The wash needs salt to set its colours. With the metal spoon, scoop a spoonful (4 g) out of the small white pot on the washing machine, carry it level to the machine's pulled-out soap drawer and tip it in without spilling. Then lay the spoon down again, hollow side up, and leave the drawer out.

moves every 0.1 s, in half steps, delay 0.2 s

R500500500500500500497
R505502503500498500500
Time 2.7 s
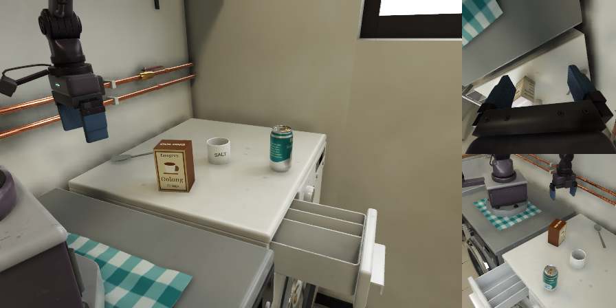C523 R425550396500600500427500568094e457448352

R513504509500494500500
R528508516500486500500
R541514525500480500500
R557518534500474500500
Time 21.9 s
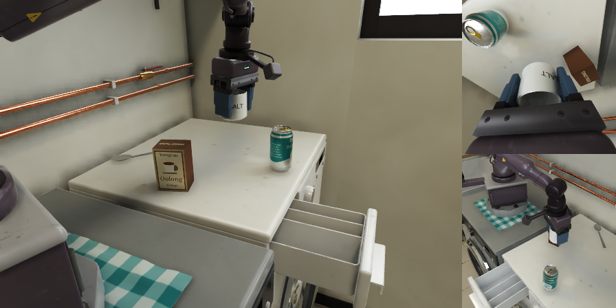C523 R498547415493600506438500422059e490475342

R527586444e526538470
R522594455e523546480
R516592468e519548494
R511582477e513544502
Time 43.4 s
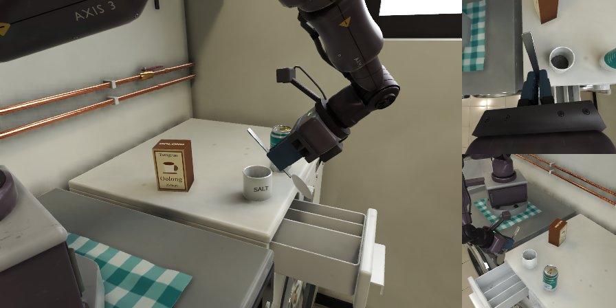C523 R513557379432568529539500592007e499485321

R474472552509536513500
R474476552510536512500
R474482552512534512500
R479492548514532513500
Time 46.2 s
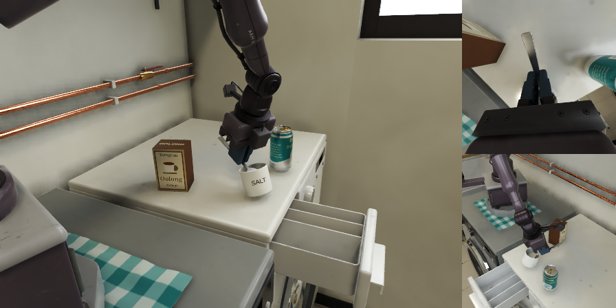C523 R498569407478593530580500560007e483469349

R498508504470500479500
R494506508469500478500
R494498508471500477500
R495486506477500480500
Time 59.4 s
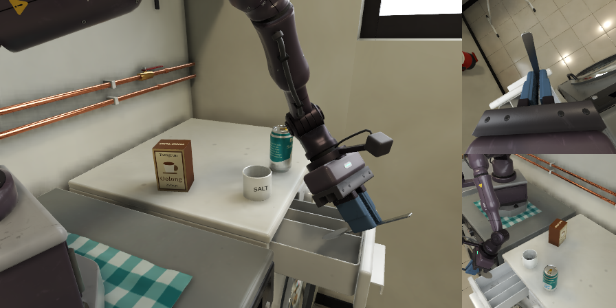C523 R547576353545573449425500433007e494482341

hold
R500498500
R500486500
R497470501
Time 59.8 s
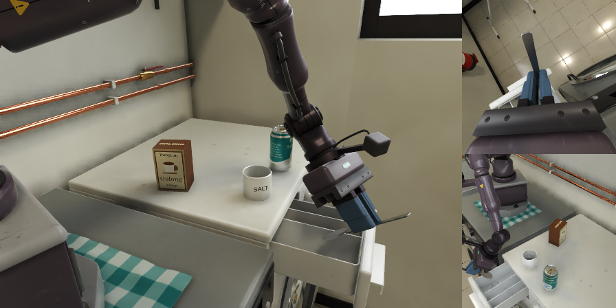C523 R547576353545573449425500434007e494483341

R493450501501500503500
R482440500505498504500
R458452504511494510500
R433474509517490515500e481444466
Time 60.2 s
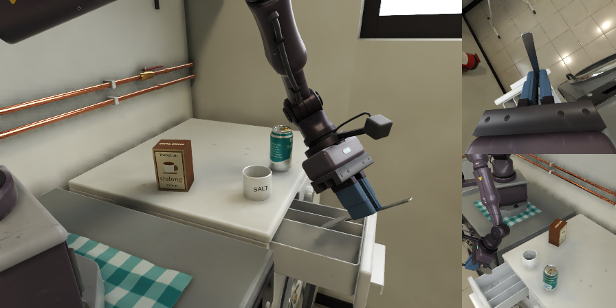C523 R546568353545574450425500433007e492478340

R419496516519488520500
R412510521522488524500
R408520528523488527500
R410522534523488527500
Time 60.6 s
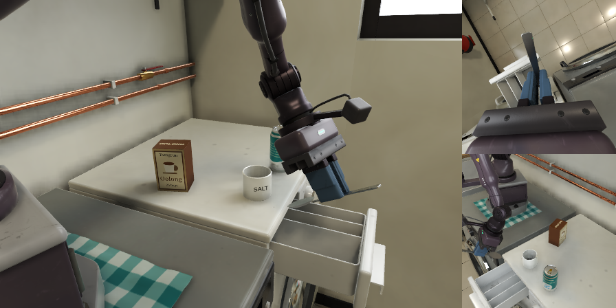C523 R532564355539584463431500428007e488466334

R413524537521488526500
R414526543521486526500e505504489
R416530548521486526500e512514493
R417532551520488528500e517524497
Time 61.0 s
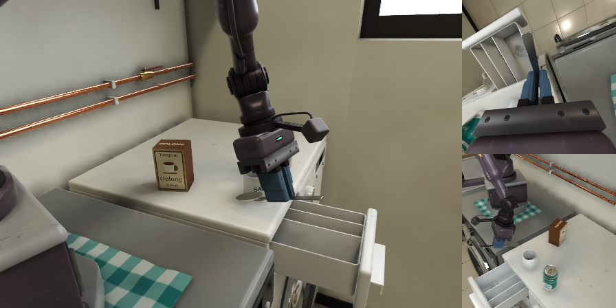C523 R513568363525595480438500422007e486462331

R422534555518488527500e520532505
R428538556516488526500
R443540548514490522500
R463540535511492514500
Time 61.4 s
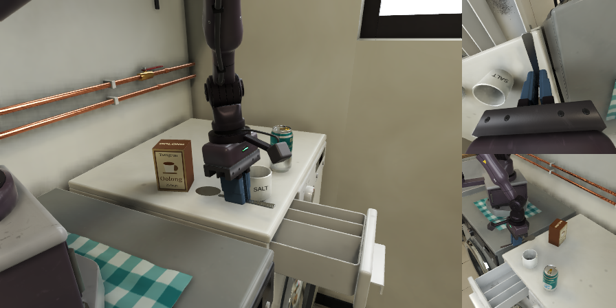C523 R496575374507600495445500416007e489466330

R481534520505496507500
R495528506
R500518500
R500508500
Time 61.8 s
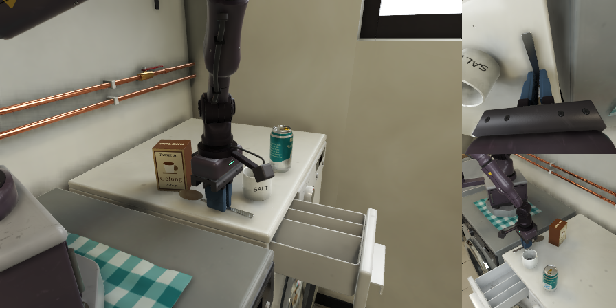C523 R489583381498600501450500414007e493474334

R500502500
hold
hold
R500502500500500500519
hold
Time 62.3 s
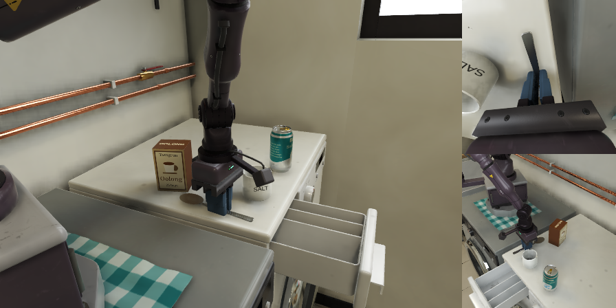C523 R489585381498600501449500414007e493476335

hold
hold
hold
hold
R500490500500500500530
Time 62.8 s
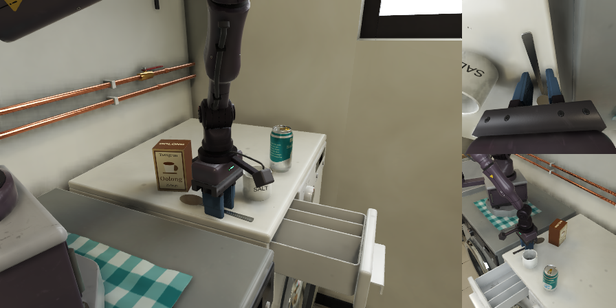C523 R489585381499600501449500414026e493476335

R500478500
R500458500
R505442503502500501500
R516436508501504503500
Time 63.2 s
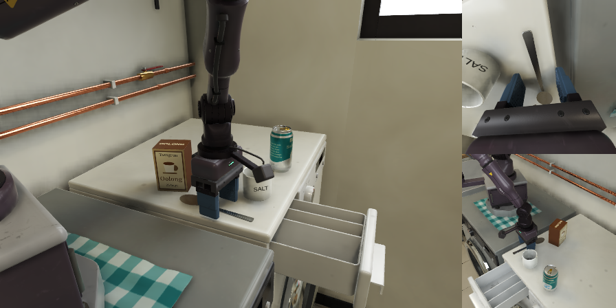C523 R489582381498600501449500414056e492475335

R531440515501506503500
R552454526503508504500e509506473
R570468534504512506500
R574484536504514506500
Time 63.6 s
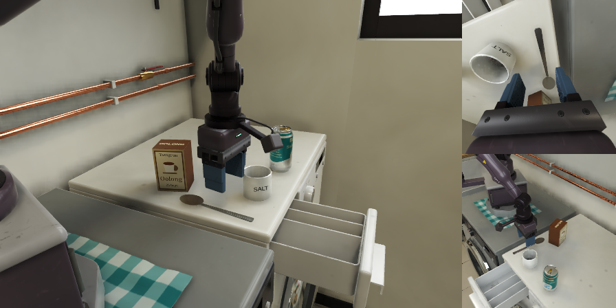C523 R494569383497600502447500415056e490468329

R568494533503512504500
R552502526503508504500
R534506517502506501500
R516504508
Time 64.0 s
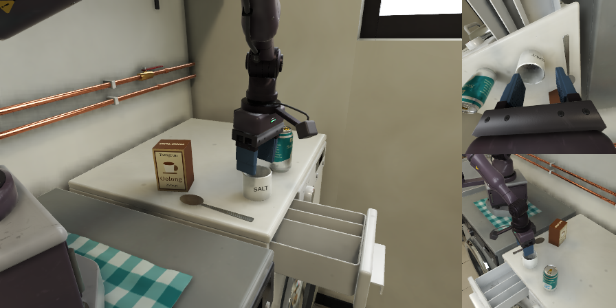C523 R508566390494600505439500420056e494474327

hold
R500500500500500500500
hold
R499502502500500500532
R496510503
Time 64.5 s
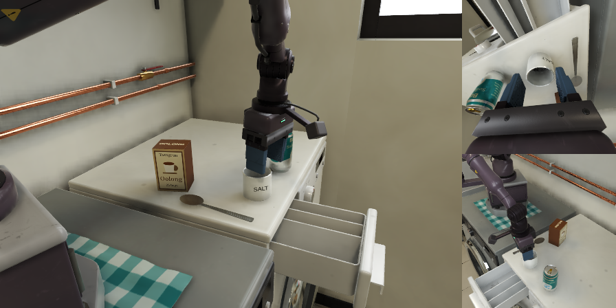C523 R512566391493600505438500422056e495477329

R495520506
R491534509
R490546511
R491550509
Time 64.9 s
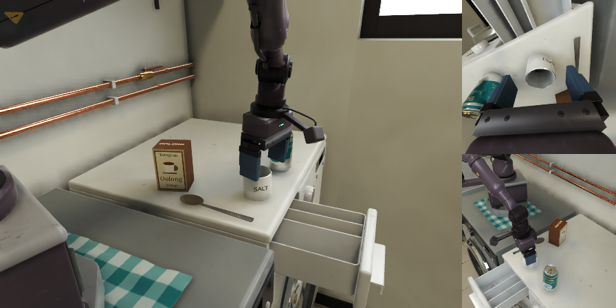C523 R511569392493600505438500422088e496479330

R495544506
R496534505
R496524503
R499512502
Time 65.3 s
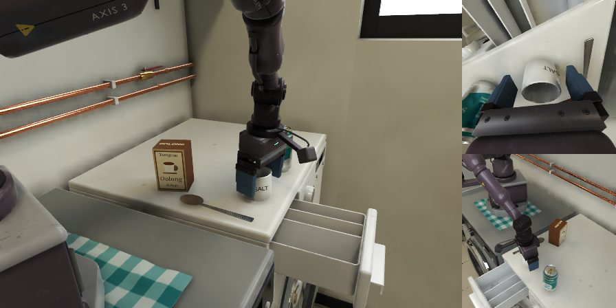C523 R509579394493600505438500422088e497484334

hold
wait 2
R500500500500500500460
R500500500500500500460
R500500500500500500460
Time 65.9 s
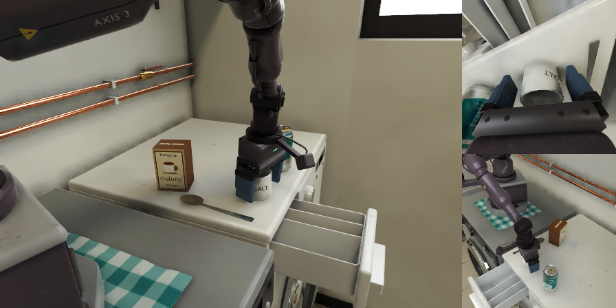C523 R509582394493600505438500422088e497486335

R500500500500500500460
R500500500500500500490
R500500500500500500490
R500500500500500500490
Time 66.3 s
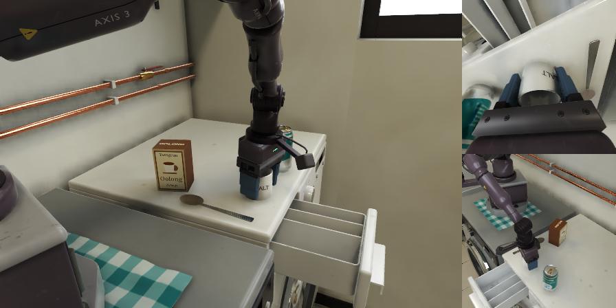C523 R509582394493600505438500422059e497486335

hold
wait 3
R500490500
R499480502e500492491
R495466511
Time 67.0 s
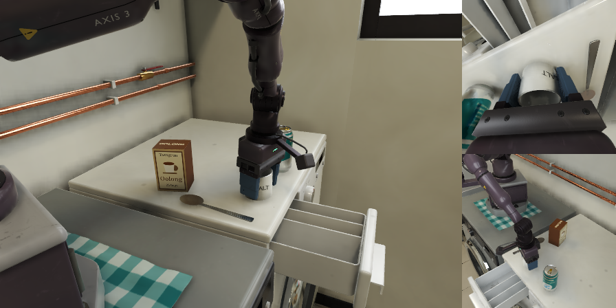C523 R509582394493600505438500422059e497486335

R489456523
R477456547
R467464568
R458474582
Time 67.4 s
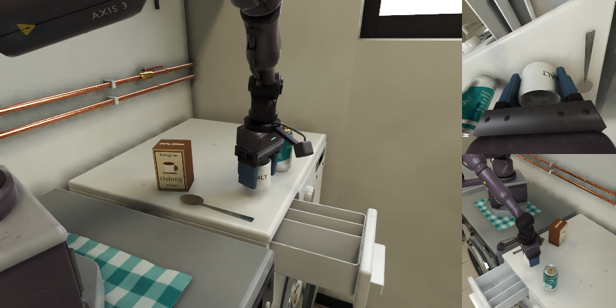C523 R508575397493600505438500422059e496483335

R455486587
R453496591
R455504592e471538568
R457516588
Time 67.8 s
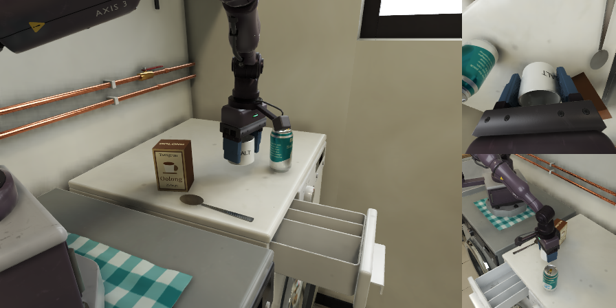C523 R500569413493600505438500422059e491483347

R460524581
R467534562
R479540543
R490538524
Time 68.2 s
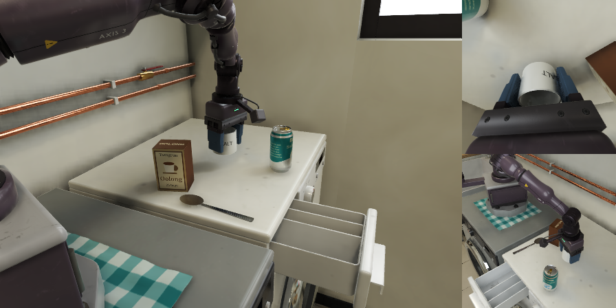C523 R490572432493600505438500422059e484492362

R496530507
R500520500
R500510500
R500504500
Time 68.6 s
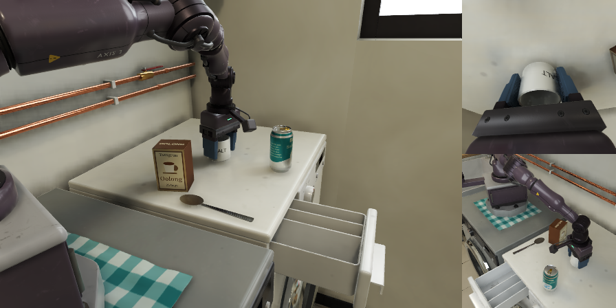C523 R487580438493600505438500422059e480500368

hold
hold
hold
R500498500500500500529
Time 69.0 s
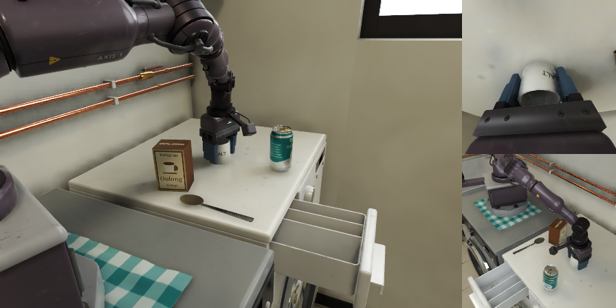C523 R487582438493600505438500421059e480501368

R500500500
hold
hold
hold
